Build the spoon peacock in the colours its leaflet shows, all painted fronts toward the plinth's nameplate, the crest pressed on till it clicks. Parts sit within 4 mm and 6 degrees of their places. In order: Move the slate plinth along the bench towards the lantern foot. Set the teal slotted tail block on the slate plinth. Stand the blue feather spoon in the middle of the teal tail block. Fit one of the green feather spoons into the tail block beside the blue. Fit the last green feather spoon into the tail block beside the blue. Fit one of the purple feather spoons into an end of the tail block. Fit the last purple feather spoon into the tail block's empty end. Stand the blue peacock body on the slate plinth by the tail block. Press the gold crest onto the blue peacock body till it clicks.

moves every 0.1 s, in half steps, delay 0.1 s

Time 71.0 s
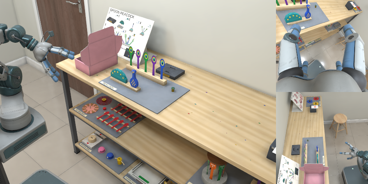C534 R404686576577563495472527408160t500407658i593500658m500593658r407500658e326647526

hold
R500494500
R500480500e500482500
R500464500e500464500
R500456500e500454500
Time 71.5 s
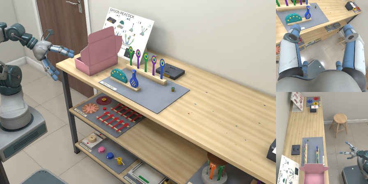C534 R404683576577563495473527408160t500407658i593500658m500593658r407500658e326645526

R500462500e500458500
R500474500e501470498
hold
hold
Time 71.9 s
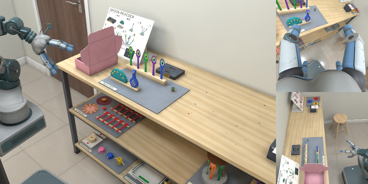C534 R404676576577563495472527408160t500407658i593500658m500593658r407500658e326637526

hold
hold
hold
B501500498
B502500493
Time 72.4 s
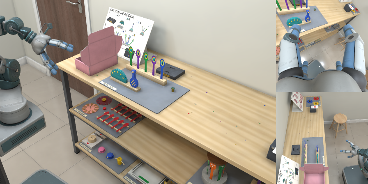C534 R404676576577563495472527408160t500407658i593500658m500593658r407500658e326637526

B503500485
B505500478
B507500473
R502500500 B509500467
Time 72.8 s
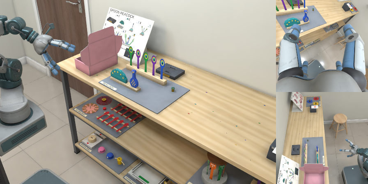C534 R407676575577563492469527409160t500407658i593500658m500593658r407500658e327637528

B510500461
B511500456
B513499451
B515499446
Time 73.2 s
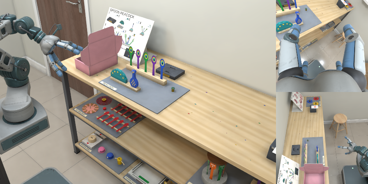C534 R416676570576563484459527413160t500407658i593500658m500593658r407500658e331637532

R502500500 B516499441
B516499437
B517499433
R502500498 B519499429
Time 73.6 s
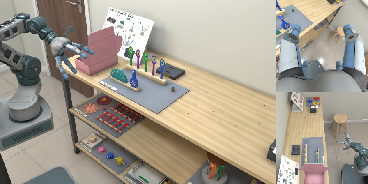C534 R428676562572563470444527421160t500407658i593500658m500593658r407500658e338637539

B520499426
B520498422
B521498420
B522498419
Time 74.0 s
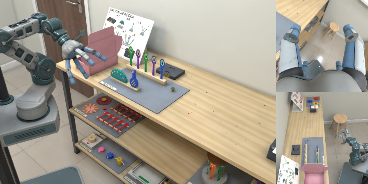C534 R442676547563563455428527436160t500407658i593500658m500593658r407500658e349637546

B522498418
B522498416
B522498416
B522498416
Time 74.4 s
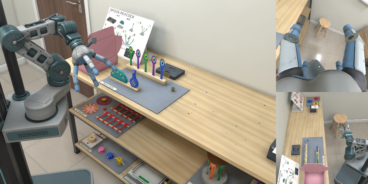C534 R452676528550563441414527456160t500407658i593500658m500593658r407500658e362637550

B522498416
B522498417
B522498419
B521498420
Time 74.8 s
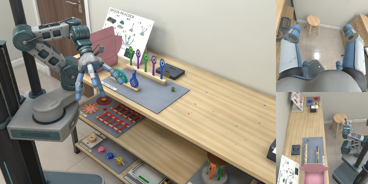C534 R458676506533563430406527480160t500407658i593500658m500593658r407500658e376637551

B520498422
B520498425
B519498429
B518498432
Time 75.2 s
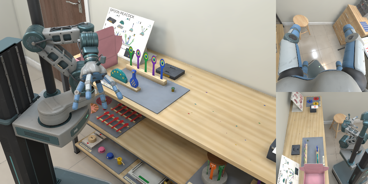C534 R457676486515563424404527503160t500407658i593500658m500593658r407500658e389637548

B517498436
B516498440
B515499445
B513499450
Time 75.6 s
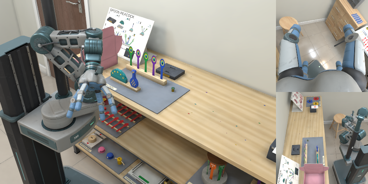C534 R454676469500563423406527522160t500407658i593500658m500593658r407500658e399637544

B512499454
B510499458
B509499465
R500500502 B508499471
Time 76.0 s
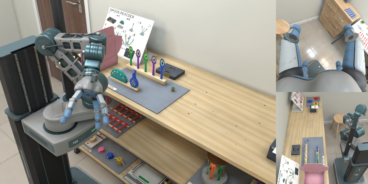C534 R449676457489563423410527535160t500407658i593500658m500593658r407500658e406637539

B506499476
B504499482
R500498502 B502499489
hold
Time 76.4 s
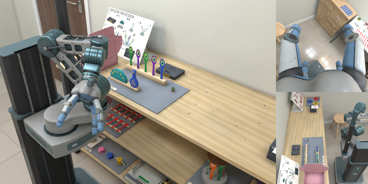C534 R446676452483563424413527542160t500407658i593500658m500593658r407500658e409637537

B502499503
B504499513
B507499527
B510499540
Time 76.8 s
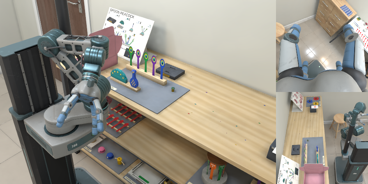C534 R447676452484563424413527541160t500407658i593500658m500593658r407500658e409637536

R502500500 B512500552
B514500562
B517500569
B519501575
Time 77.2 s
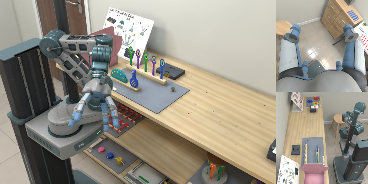C534 R460676456494563423408527529160t500407658i593500658m500593658r407500658e411637534

B520501583
R499500502 B520501586
B521501586
B521501585
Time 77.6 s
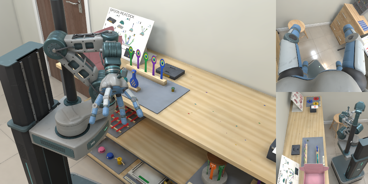C534 R480676465511563423404527509160t500407658i593500658m500593658r407500658e415636531

B520501584
B519501579
B518501572
B516501563
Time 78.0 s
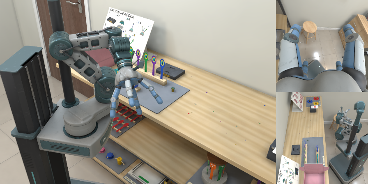C534 R497676480528563428405527487160t500407658i593500658m500593658r407500658e419636530

B513501553
B510501542
B507501529
R500500497 B504500516
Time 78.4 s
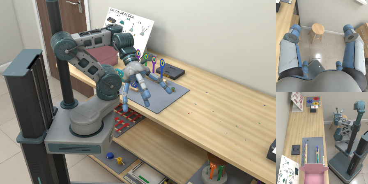C534 R507676492539563433408527472160t500407658i593500658m500593658r407500658e422636529

hold
B501500500
B501500501
B502500503
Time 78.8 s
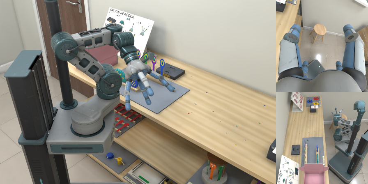C534 R509676494541563434409527469160t500407658i593500658m500593658r407500658e423637529

B502500505
B502500507
B502500509
B502500511
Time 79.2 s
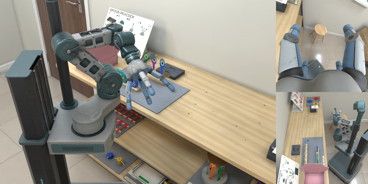C534 R510676496542563435409527468160t500407658i593500658m500593658r407500658e423637529

B503500512
B504500513
B504500514
B503500515
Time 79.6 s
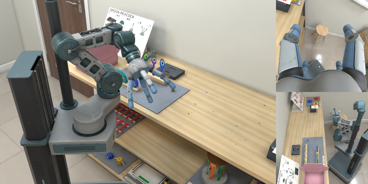C534 R512676498544563436410527465160t500407658i593500658m500593658r407500658e424637529

B504500515
B504500516
B505500517
B505500517
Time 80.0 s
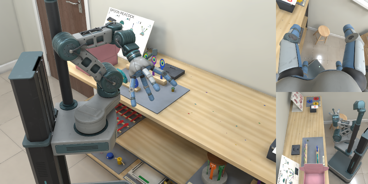C534 R514676503547563438412527461160t500407658i593500658m500593658r407500658e425637529

B505500517
B504500518
B504500518
B505500517
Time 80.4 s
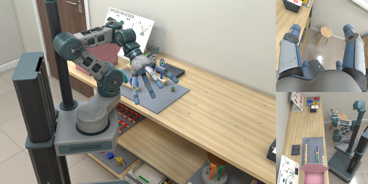C534 R516676507550563441414527456160t500407658i593500658m500593658r407500658e426637529

B505500517
B505500517
B504500517
B504500516
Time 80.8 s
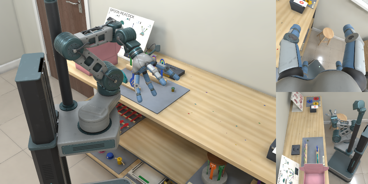C534 R518676512553563444417527452160t500407658i593500658m500593658r407500658e427637529

B504500515
B504500514
B504500514
B503500513
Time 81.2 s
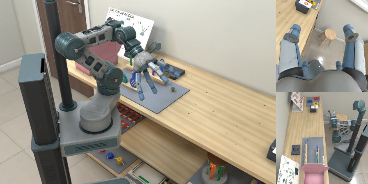C534 R520676517556563446419527448160t500407658i593500658m500593658r407500658e428637529

B503500511
B503500509
B502500508
B502500507
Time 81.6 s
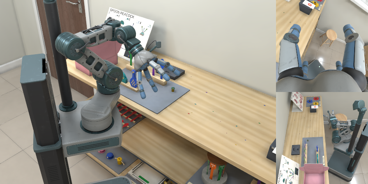C534 R521676520557563448421527445160t500407658i593500658m500593658r407500658e429637529

B502500506
B501500504
B501500503
hold
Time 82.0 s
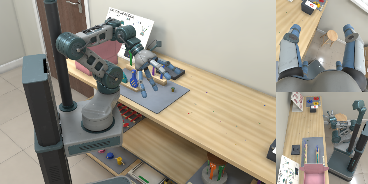C534 R522676522558563449422526443160t500407658i593500658m500593658r407500658e429637529

hold
hold
hold
hold
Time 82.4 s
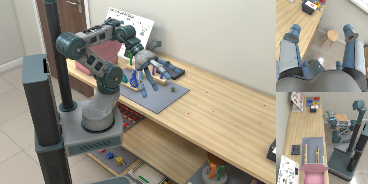C534 R522676522559563449422527443160t500407658i593500658m500593658r407500658e429637529

hold
hold
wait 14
E514505
E541514
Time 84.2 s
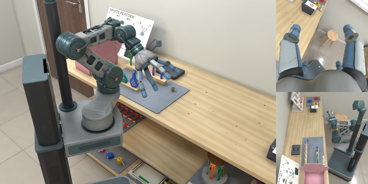C534 R522676522558563449422527443160t500407658i593500658m500593658r407500658e429637529

E575526
E604536
E621542
E622542
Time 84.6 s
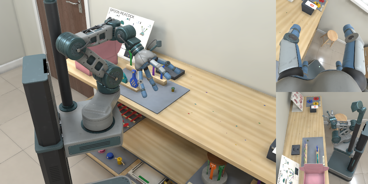C534 R522676522558563449422527443160t500407658i593500658m500593658r407500658e429637529

E606536
E575526
hold
hold
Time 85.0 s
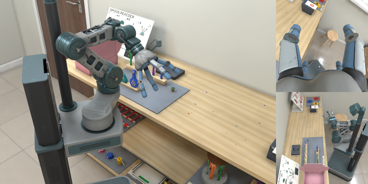C534 R522676522558563449422527443160t500407658i593500658m500593658r407500658e429637529

hold
hold
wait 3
B500500504
B501500516
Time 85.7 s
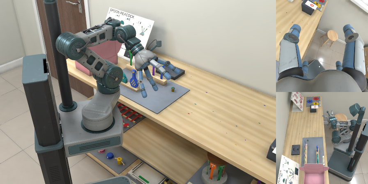C534 R522676522558563449422527443160t500407658i593500658m500593658r407500658e429637529

B502500534
R499500502 B502500550
B503500561
B503500566
